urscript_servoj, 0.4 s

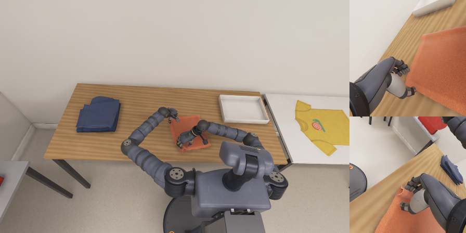R joints 67 8 -78 93 83 -67 -27, 400 141 44, 1 -3 -100, -28 96 -3, 42, tips 15 19 124, 21 75 125, 4 76 125, -12 75 122, -27 77 110. L joints 67 52 -73 91 71 -51 7, 618 232 48, 3 -2 -100, -85 52 -3, 48, tips 15 -15 124, 21 -78 125, 4 -79 125, -13 -79 121, -27 -80 109. Torso joints 626. Base. Camera -177 284 1152, 60 -5 -80, 1 -100 7
servoj([1.1698, 0.1346, -1.3656, 1.6204, 1.4435, -1.1732, -0.4728]) # right
rq_move(144) # right
set_thumb([0.015, 0.019, 0.124]) # right
set_index([0.021, 0.075, 0.125]) # right
set_middle([0.004, 0.076, 0.125]) # right
set_ring([-0.012, 0.075, 0.122]) # right
set_little([-0.027, 0.077, 0.110]) # right
servoj([1.1707, 0.9103, -1.2655, 1.5949, 1.2475, -0.8845, 0.1306]) # left
rq_move(127) # left
set_thumb([0.015, -0.015, 0.124]) # left
set_index([0.021, -0.078, 0.125]) # left
set_middle([0.004, -0.079, 0.125]) # left
set_ring([-0.013, -0.079, 0.121]) # left
set_little([-0.027, -0.080, 0.109]) # left
set_torso([0.626])
set_base([0.000, 0.000, 0.0000])

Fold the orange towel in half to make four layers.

servoj([1.1722, 0.1372, -1.3542, 1.6252, 1.4502, -1.1731, -0.4626]) # right
rq_move(137) # right
set_thumb([0.015, 0.017, 0.124]) # right
set_index([0.021, 0.077, 0.126]) # right
set_ring([-0.012, 0.077, 0.122]) # right
set_little([-0.027, 0.079, 0.110]) # right
servoj([1.1443, 0.9064, -1.2646, 1.6905, 0.9502, -0.9807, 0.6019]) # left
rq_move(128) # left
